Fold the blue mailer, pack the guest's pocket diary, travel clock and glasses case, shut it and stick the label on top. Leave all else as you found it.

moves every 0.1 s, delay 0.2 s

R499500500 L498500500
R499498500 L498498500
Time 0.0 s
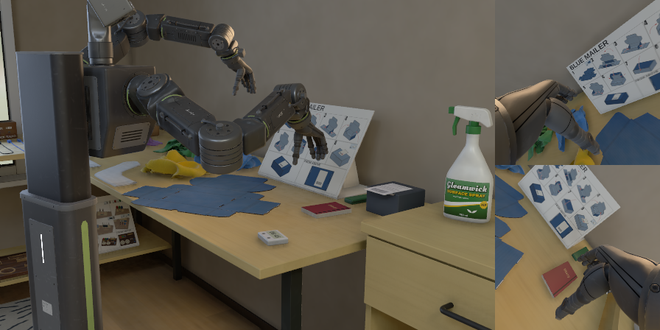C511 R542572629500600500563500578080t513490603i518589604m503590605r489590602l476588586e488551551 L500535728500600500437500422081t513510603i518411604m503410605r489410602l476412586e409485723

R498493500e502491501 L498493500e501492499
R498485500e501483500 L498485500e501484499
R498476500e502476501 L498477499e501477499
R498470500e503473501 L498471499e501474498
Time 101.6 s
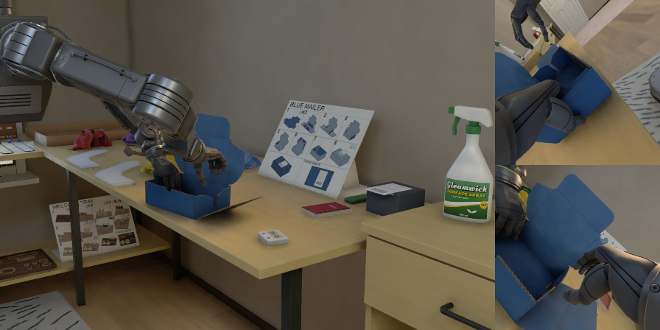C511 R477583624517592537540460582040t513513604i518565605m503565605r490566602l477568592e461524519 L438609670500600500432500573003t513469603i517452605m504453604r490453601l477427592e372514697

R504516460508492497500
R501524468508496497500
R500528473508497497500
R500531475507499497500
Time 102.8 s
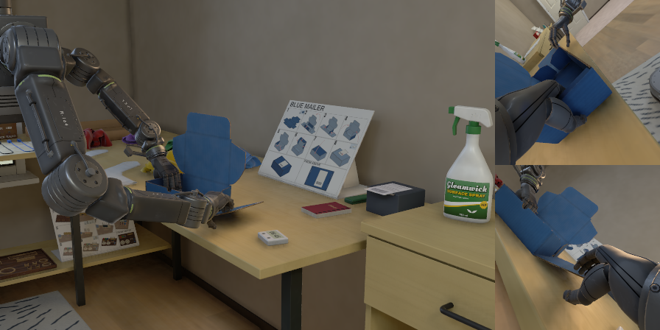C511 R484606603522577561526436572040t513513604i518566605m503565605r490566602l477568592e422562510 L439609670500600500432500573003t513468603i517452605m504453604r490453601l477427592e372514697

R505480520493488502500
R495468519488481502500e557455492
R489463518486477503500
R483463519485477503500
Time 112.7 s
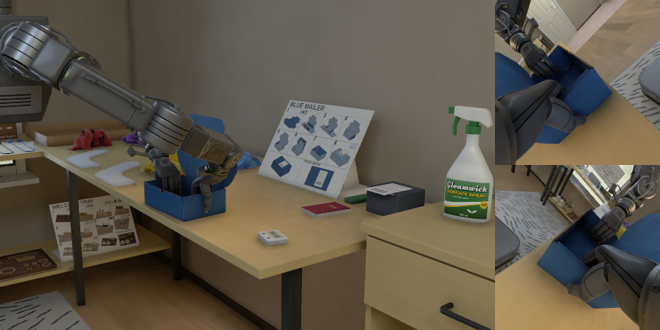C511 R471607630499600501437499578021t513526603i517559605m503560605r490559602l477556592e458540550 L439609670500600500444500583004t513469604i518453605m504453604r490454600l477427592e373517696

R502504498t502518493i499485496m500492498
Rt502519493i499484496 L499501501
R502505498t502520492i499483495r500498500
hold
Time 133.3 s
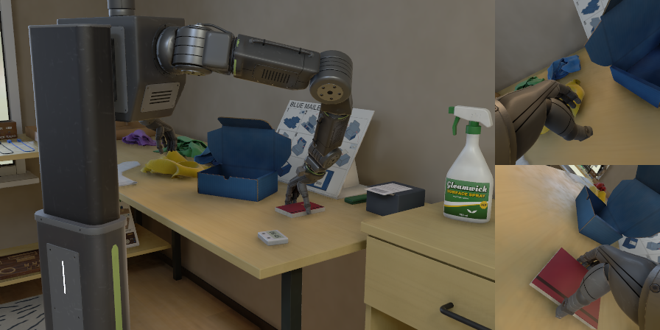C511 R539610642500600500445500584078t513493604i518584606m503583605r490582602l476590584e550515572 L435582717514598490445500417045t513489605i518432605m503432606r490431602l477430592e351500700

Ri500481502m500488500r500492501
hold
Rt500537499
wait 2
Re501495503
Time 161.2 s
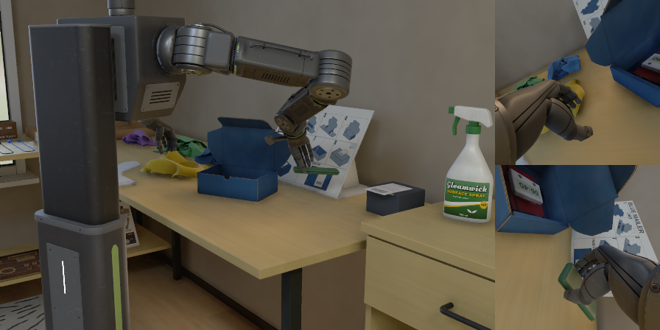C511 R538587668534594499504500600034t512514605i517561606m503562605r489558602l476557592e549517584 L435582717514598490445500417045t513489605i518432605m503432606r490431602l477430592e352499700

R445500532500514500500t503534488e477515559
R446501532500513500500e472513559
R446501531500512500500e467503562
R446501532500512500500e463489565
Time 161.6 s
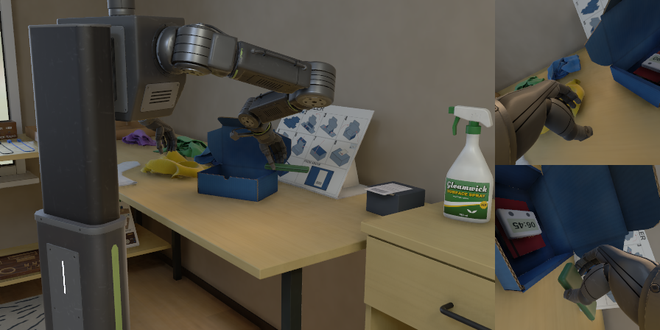C511 R518587680533594492523500597034t512514605i518561606m503562605r490558602l476557592e540523605 L435582717514598490445500417045t513489605i518432605m503432606r490431602l477430592e352500700

R447500532501512499500e457472568
R449500531501512499500e450468565
R453499528500511499500e448470555
R461499523500509500500e453479541
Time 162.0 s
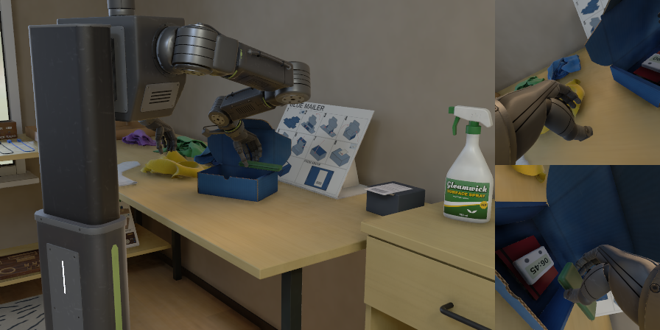C511 R498587691531594487538500592034t512514605i518561606m503562605r490558602l476557592e525517628 L435582717514598490445500417045t513489605i518432605m503432606r490431602l477430592e352499700

R476499514e471486523
R490499505
R498500500
Rt503526493i499483495m500493498r500497499
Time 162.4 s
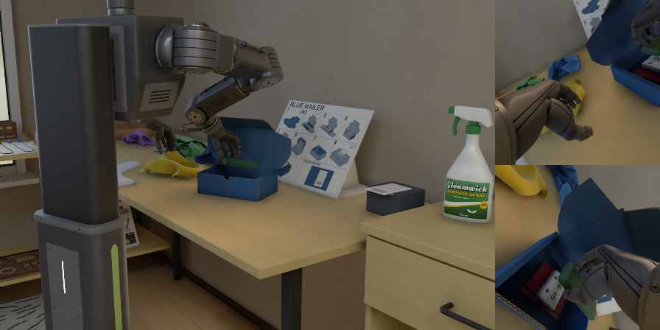C511 R486587699530594484547500588034t512514605i518561606m503562605r490558602l476557592e512512639 L434582718515598490445500417045t513489605i518432605m503432606r490431602l477430592e352500700

Rt503525494i499484496
R499503499
R498514501e493504503
R498526503e490516502
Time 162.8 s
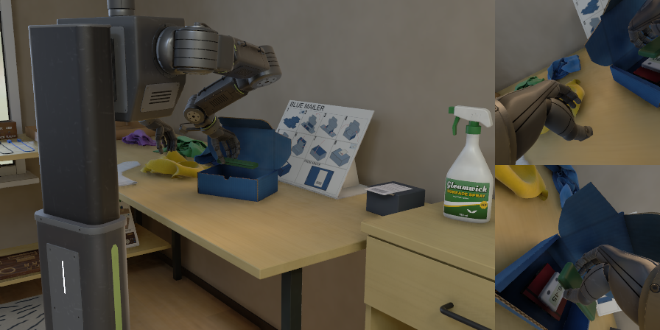C511 R486587699530594484547500588034t513514605i518561606m503561605r490558602l476557592e512512639 L435582717514598490445500417045t513489605i518432605m503432606r490431602l477430592e351500700

R499534503e490527499
R500535501t502529492i499482495e493532495
R500529499t502532490i499480494m501492498e495528494
R500521498t502535488i499479493m501491497r500497499e496520495
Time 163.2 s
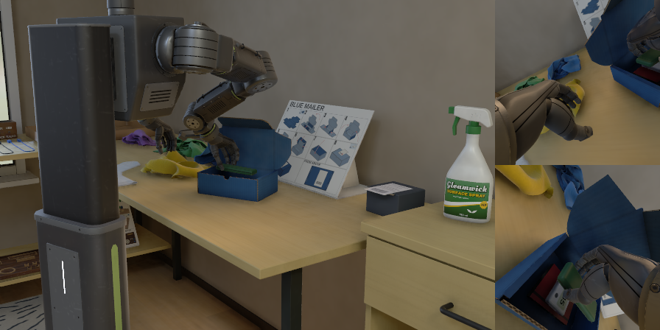C511 R485596700530594483547500588034t514514605i518561606m503561605r490558602l476557592e508520639 L435582717515598490445500417045t513489605i518432605m503432606r490431602l477430592e352499700

R500511498
R500505498t502530490i499481494m500492497
Rt501525493i499484495m500494498r500498500
hold
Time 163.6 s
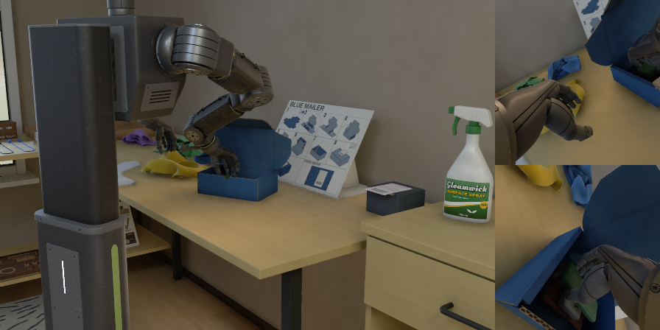C511 R485602700530594484547500588034t513514605i518561606m504561605r490558602l476557592e507526637 L435582717515598490445500417045t513489605i518432605m503432606r490431602l477430592e352499700

Ri499484496
hold
hold
L501500498
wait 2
Rt500523494i500484496 L502500499500499499500l500501500
Rt500511498i500492498m500497499r500499500e501499500 L505499502496498493500e492507496
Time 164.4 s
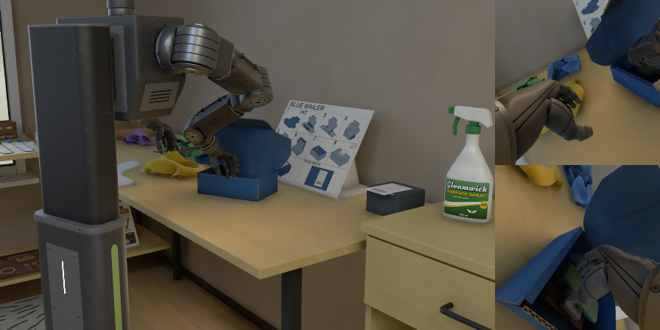C511 R485602700530594484547500588034t513514604i517561606m504562605r490558602l476557592e507526637 L435582717515598490445500417045t513489605i518432605m503432606r490431602l477430592e352499700

Rt501500500i499500500m500501500r500501500 L509498506493497485500e486514492
Rt500499500i500501500l500501500 L511496511489495478500e482519489
R500498499t500499500i500502500m500502500r500502500l500502500 L514495513487494473500e486517491
R500488499t500499500i500502500m500502500r500503500l500503500 L515494514486494470500
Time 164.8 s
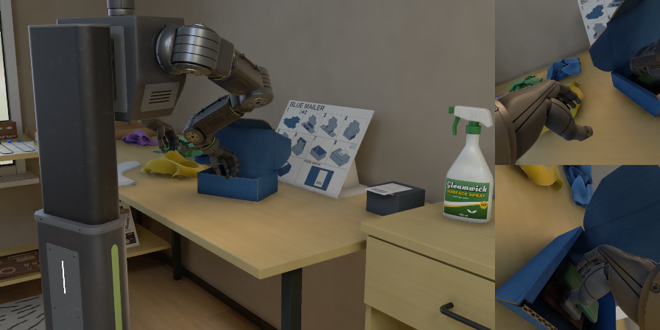C511 R485602700530594484547500588038t513512605i517563606m504563605r489558601l476557592e507526637 L438581719529594484448502415045t513489605i518432605m503432606r490431602l477431592e348504698

R501475499t500497500i500503500m500503500r500504500l500504500e508471505 L516495513486494470500
R507460495502500503500t500494500i500507500m500507500r500510500l501511500e518452504 L516496513486494470500
R515453490504500508500t500496500m500506500r500509501l500513500e533446493 L517496513486494470500
R530460479509501516500t499498500m500504500 L516496513485494470500
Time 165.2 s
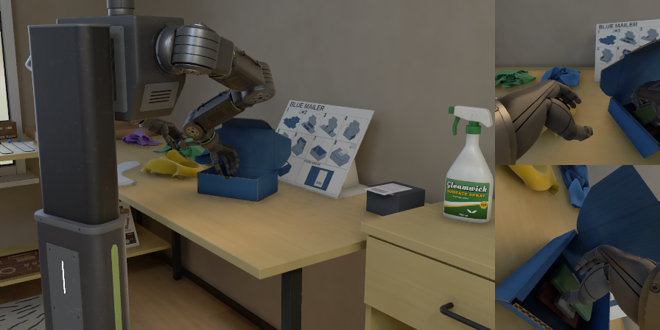C511 R485595700529594485547500588044t513510605i517566606m504567605r489563602l476563592e510518638 L445578724562574473455504411045t513489605i518432605m503432606r490431602l477431592e345513695

R543474470513501525500r500503500l500504500 L516497512485493470500
R552486463516500530500 L516497513485492470500
R555490461517500532500t500501500 L517498512486492471500
R554492460517500532500 L523498506488493474500
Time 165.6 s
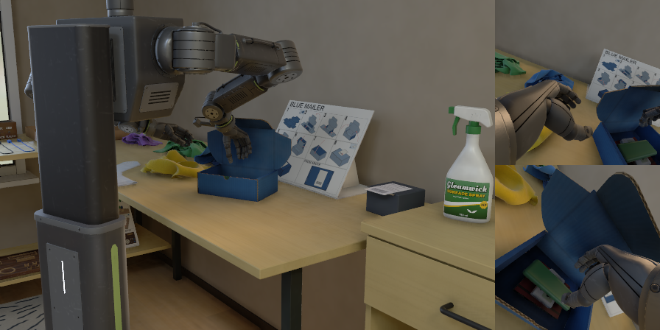C511 R497584692504600498547500588050t513507605i517571606m504570605r489570602l477572592e533509622 L452576729585541467463503407045t513489605i518432605m503432606r490431602l477431592e346532688

R554493461518500533500 L531499497490494478500
R554494461518500533500 L539500487493496486500
R554495461518500533500e514488426 L543500480
R553495465519501532500 L542501477
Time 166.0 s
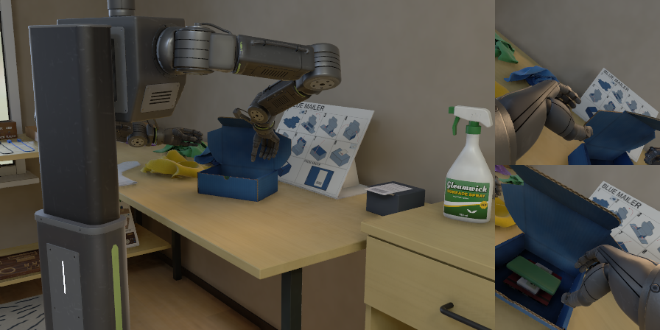C511 R515581679465592518546501589050t513508605i517571606m504570605r489571602l477572592e549511588 L462574730594512470469500405045t513489605i518432605m503432606r490431602l477431592e354549682

R552494473520503532500e503471482 L536501479
R548493489520506530500e501488498 L523501486e516512495
R539494504519507530500e499513507
R531497518519508529500e496533513
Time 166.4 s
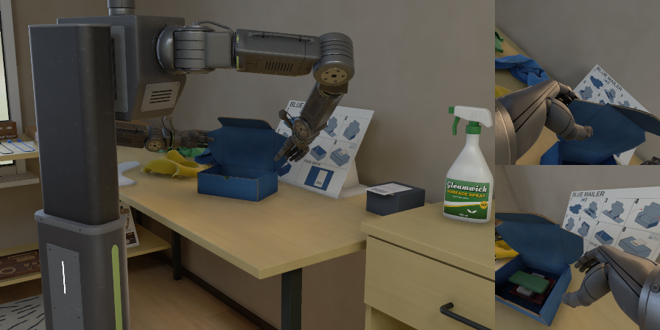C511 R533577671434565538549499587050t513508605i517571606m504570605r489571602l477572592e551504577 L476574723595511470470500405045t513489605i518432605m503432606r490431602l477431592e363555679

R525497528520509529500e492539521
R516498535519510527500e489539529
R504499538517510524500
R484500536511508516500
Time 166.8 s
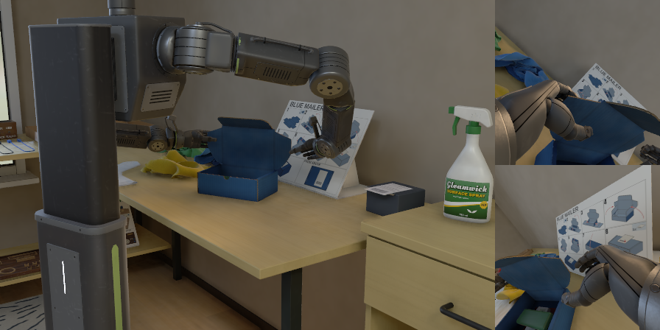C511 R542575680421528555557499582050t513508605i517571606m504570605r489571602l477572592e549516584 L476574723595511470470500405045t513489605i518432605m503432606r490431602l477431592e364556679

R467501532
R457501527502502503500 L499500499
R458500522
R472501514
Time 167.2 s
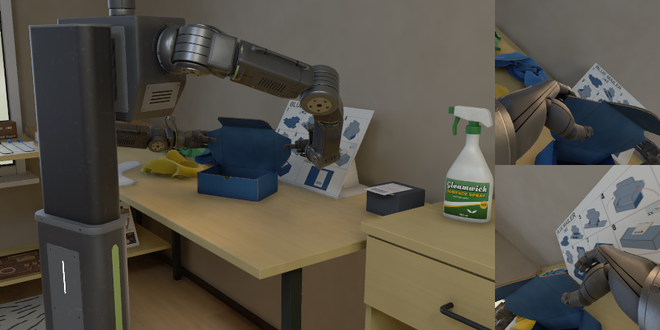C511 R534574693422511562563500578050t513508605i517571606m504570605r489571602l477572592e545525591 L476574723595511470470500405045t513489605i518432605m503432606r490431602l477431592e364556679

hold
hold
hold
hold
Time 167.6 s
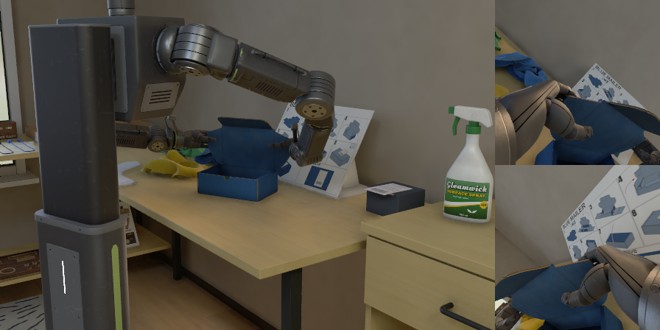C511 R527574696423510562563500578050t513508605i517571606m504570605r489571602l477572592e544527592 L476574723595511470470500405045t513489605i518432605m503432606r490431602l477431592e364556679

R499500499
L499501500
L498501500
hold
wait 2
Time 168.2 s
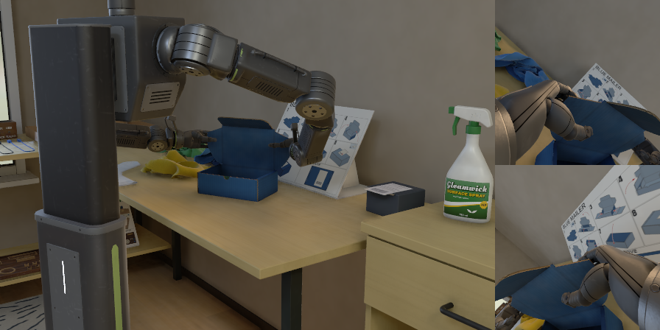C511 R527574696423510562563500578050t513508605i517571606m504570605r489571602l477572592e544527592 L476574723595511470470500405045t513489605i518432605m503432606r490431602l477431592e363556679

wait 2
Le500495506
Le499492508
Le499491510
Le499490510
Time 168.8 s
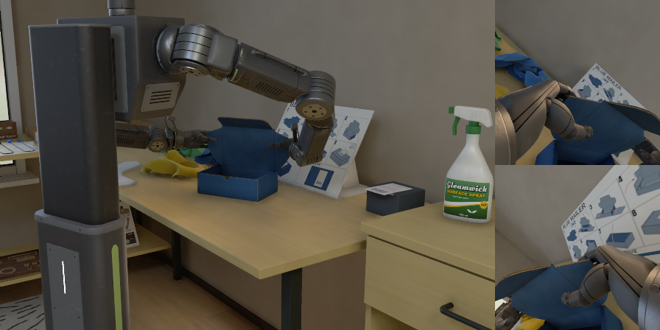C511 R527574696423510562563500578050t513508605i517571606m504570605r489571602l477572592e544527592 L476574723595511470470500405045t513489605i518432605m503432606r490431602l477431592e363555680

Le499489511
Le500487512
Le500485514
Le501482517
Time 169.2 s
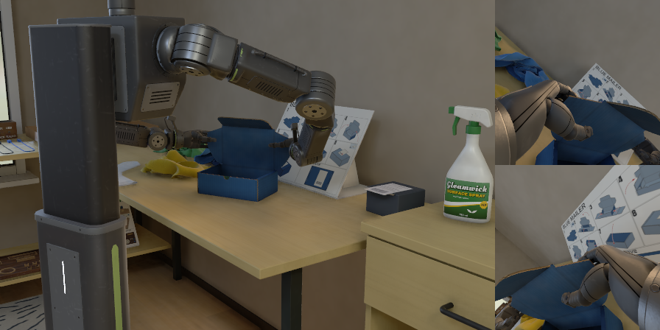C511 R527574696423510562563500578050t513508605i517571606m504570605r489571602l477572592e544527592 L476574723595511470470500405045t513489605i518432605m503432606r490431602l477431592e363552684

L500501499e502478520
R498501502t500504500i500497500m500496500r500495500l500496500 L502500500t500499500i499501500m500501500r500502500l500502500e505478520
R495500508500499500500t500505500i500496500m500495500 L509500500500501500500t500493499i499504500m500502499e511486515
R491500513500498500500r500496500 L515500499t500499500i500501500m500501500e515495509
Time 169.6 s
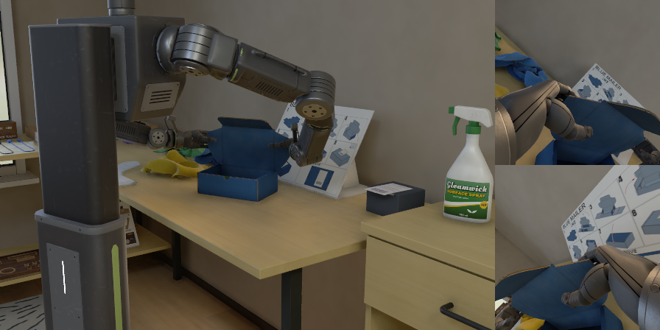C511 R527574696423510562563500578049t513509605i517570606m504570605r489570602l477571592e543527593 L476574723595511470470500405045t513489605i518432605m503432606r490432602l477431592e363545690

R489500517i500499500m500499500 L520501498500502500500t500492499i500504500m500503499e518501505
R490501514500501499500t500509499i500496499m500498499 L519501498500499500500t500502500i501500500m500501500
R493501507500509500500t500501500i500498500m499500500e497510495 L511500498500491500500e506526481
R495501500500518500500t500499500e497520479 L503500496500483499500i500499500e500527477
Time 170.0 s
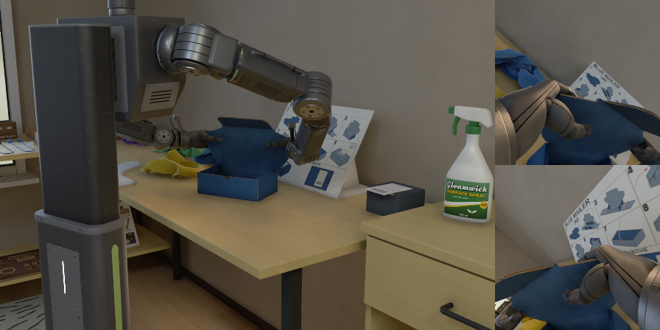C511 R523574702422510561562500579039t513514604i517567606m504566605r489566602l477568592e542528597 L483574723595510469469500405036t513483604i518435605m503435605r490433602l477432592e369545692

R493500495501526500500m500501500e493531470 L499500492500476499500e501520483
R490499494501530500500 L500502490500470501500
R484500496500529500500t500499500 L505504484500469502500
R477502499499526500500 L511504480499472502500
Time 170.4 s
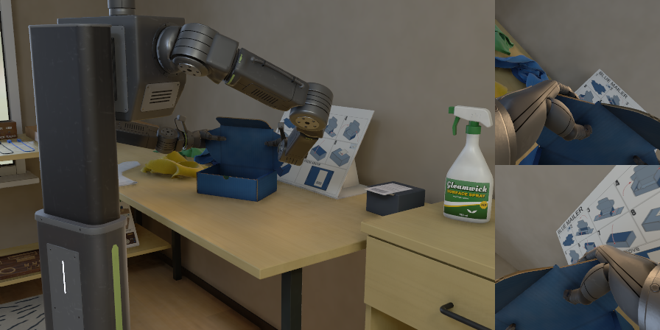C511 R523573701441509580581499559039t513513604i517565606m503566605r489566602l477568592e540537588 L483573722599509495494501400040t513487604i518435605m503434605r490433602l477432592e369552685

R473503502498521500500 L515503478499478501500
R472503503498516500500 L518502478500484501500
R479503503499510500500 L514501484500490500500
Rl500498500 L509501490
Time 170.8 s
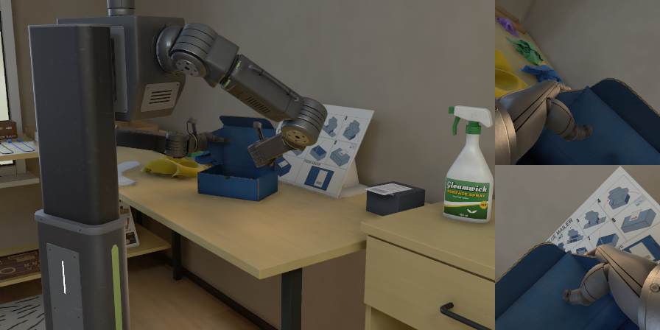C511 R516573702465510593594500535041t513513604i517567606m503566605r489566602l477570592e535544590 L487574717597511523523500403041t513487604i518434605m503434605r490433602l477430592e378559680

hold
R494501501l500495500 Li500502500l501505501
Ri501497499l500494501 Ll501506501
Ri501496499l500493501 Ll501507501
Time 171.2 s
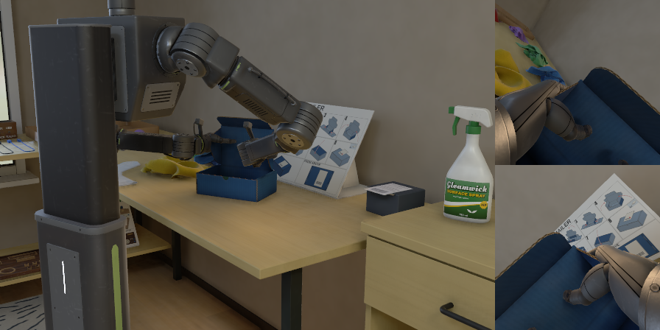C511 R514574702469511594595499531041t513513604i517568606m503566605r489566602l477572591e534545591 L488574715596511527527500404041t513487604i518433605m503434605r490433602l477428591e380561678

Li500503500l500508501
Ri500497500l500492501 Ll500509501
Rl500492501 Ll500509501
Rl500491501 Ll500509501
Li500502500l501509501
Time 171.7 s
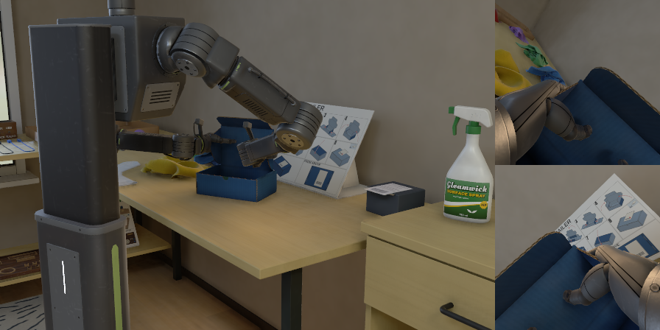C511 R514574702469511594595499531040t513513604i518565605m503566605r489566602l477570591e534545591 L488574715596511527527501404041t513487604i518434605m503434605r490433602l477430591e380561678

Rl500491501
R498501500500499501500i500499501 L501500498l501508501
R510500495500494501500 L492500504500503499500
R522499489499487500500 L481500509500507500500
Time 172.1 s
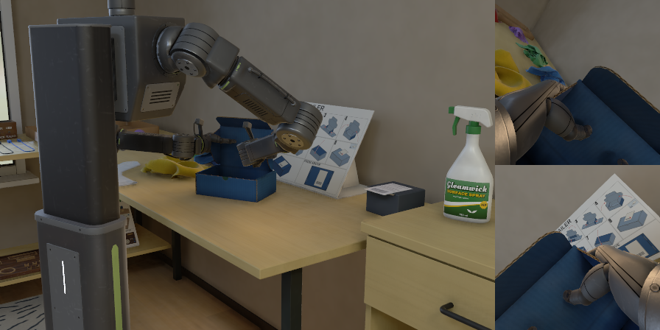C511 R514574702468511594595499532040t513513604i518564605m503566605r489566602l476567591e534545591 L489574715596511527527501404040t513487604i518435605m503434605r490433602l477433591e380561678

R530496479493481497500i500501500l500496501 L470498512499513504500i500499500l500504501
R530493471487476492500l500503500e530457466 L465495510499517510500l500497500
R527490468482474489500l500506500 L463492506499521515500l499494500
R525489469481472486500 L463491502500523519500l500494499
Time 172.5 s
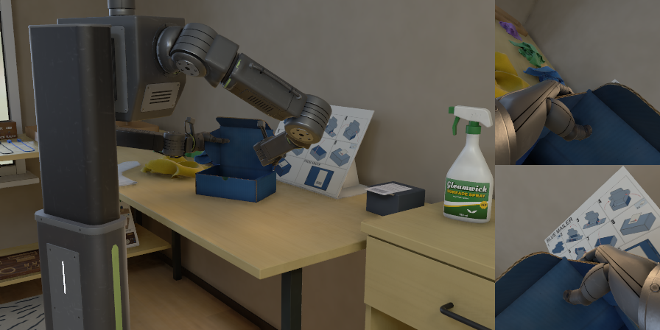C511 R522573696451519585586499550040t513513604i518565606m503566605r489566602l477562592e541537582 L480573718598516514514501401040t513487604i518435605m503434605r490433602l477438593e368554683

R525489474481472484500 L466491503501524521500
R527492480482473482500 L470491506503524521500e472433527
R523497494485474482500 L475492508504523519500e484430527
R516502508488475484500 L479493510504521517500e496427527
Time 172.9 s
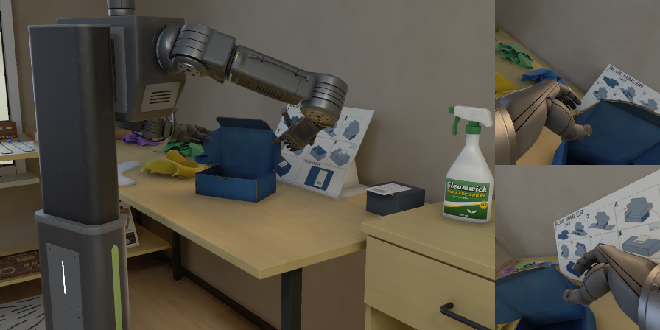C511 R531570686433546557564499576040t513513604i518565606m503566605r489566602l477567592e546528573 L468571718591539487485501401040t513487604i518435605m503434605r490433602l477433592e354535692

R509507520491476485500 L488498514505521517500e512433526
R505510527492477485500 L501504520506523517500e529443525
R502508525494481488500 L513508522508523516500e542456523
R501505515 L519510521508522515500
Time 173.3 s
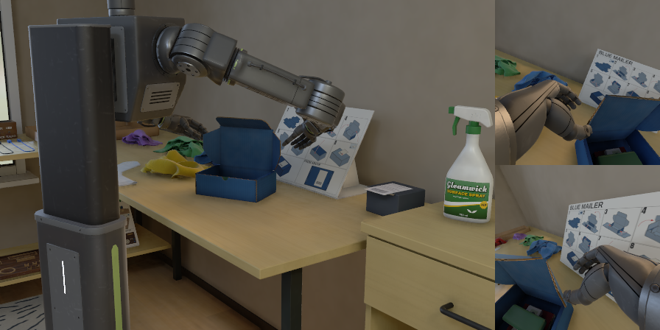C511 R535572691430566529538499592040t513513604i518565606m503566605r489566602l477567592e544531584 L464570722575558467459501409040t513487604i518435605m503434605r490433602l477432592e357513701

L517508516507517512500
hold
L503501501
hold
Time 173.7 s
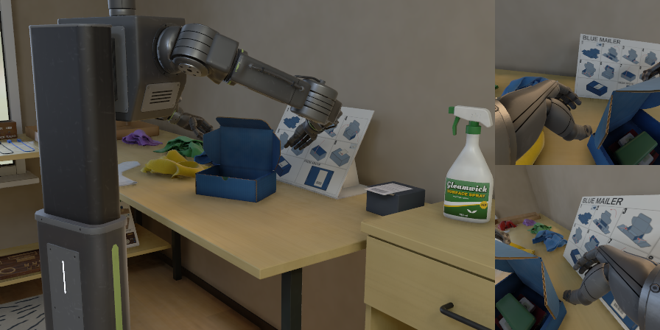C511 R536574695432570521529500596040t513513604i518565606m503566605r489566602l477567592e542531591 L469573728557570457440500420040t513487604i518435605m503434605r490433602l477432592e370505707

hold
R499501500
hold
L500501499
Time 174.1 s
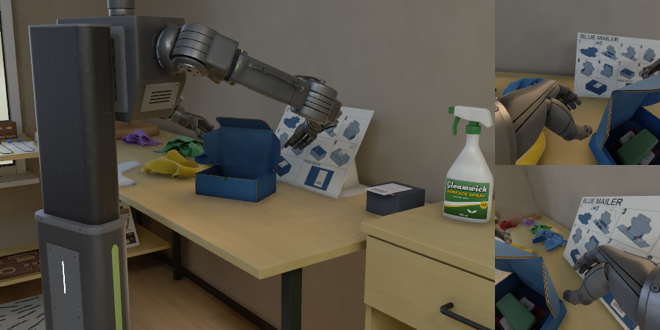C511 R535573695432570521529500596040t513513604i518565606m503566605r489566602l477567592e542531591 L469573728556571457440500420040t513487604i518435605m503434605r490433602l477432592e370505707

L500501499
L500501499
hold
L500501499
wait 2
R491501494 L500501490
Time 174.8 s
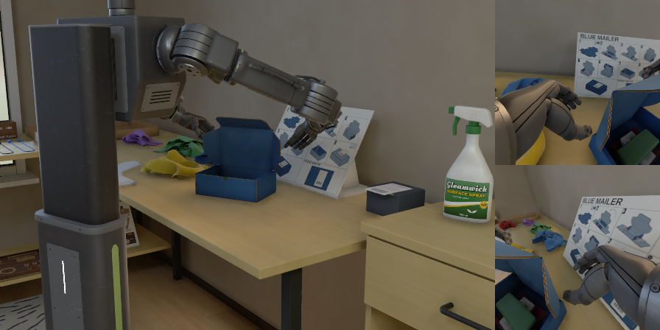C511 R535574695432570521529500596040t513513604i518565606m503566605r489566602l477567592e542531591 L469574728556571457440500420040t513487604i518435605m503434605r490433602l477432592e371505707

R483501490 L501502480
R476501488500499500500 L504501474
R475501491 L507501473e511486503
R474501495 L511501475
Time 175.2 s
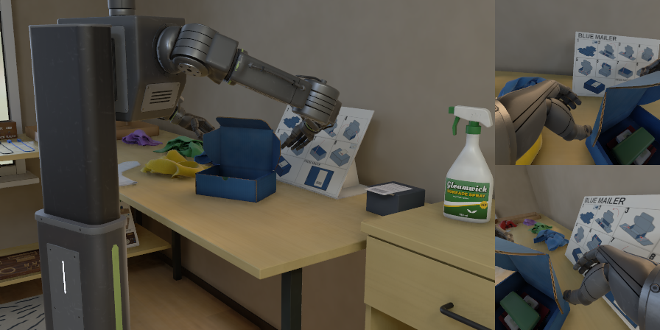C511 R532574693432571521530500596040t513513604i518565606m503566605r489566602l477567592e543531589 L470574724556571458440500420040t513487604i518435605m503434605r490433602l477432592e370504707

R474501498 L514501477
R475501500500500500500 L515501479
R477501501t502500500 L513501482
R484501501 L509501488t502500501
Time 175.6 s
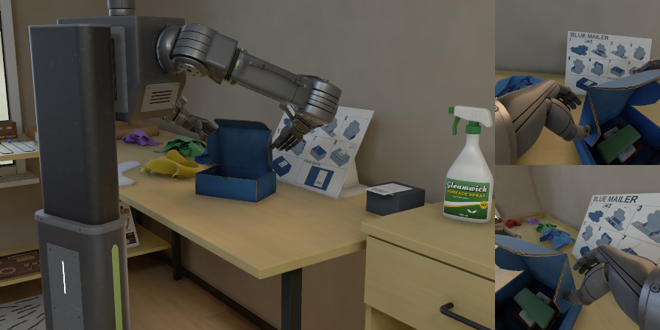C511 R522574691432571520529500596040t511513604i518565606m503566605r489566602l477567592e544530586 L475574715557571458440500420040t511487604i518435605m503434605r490433602l477432592e377500708

L504501493
Lt502499501
Rt503500501
Rt504500501 Lt503500500
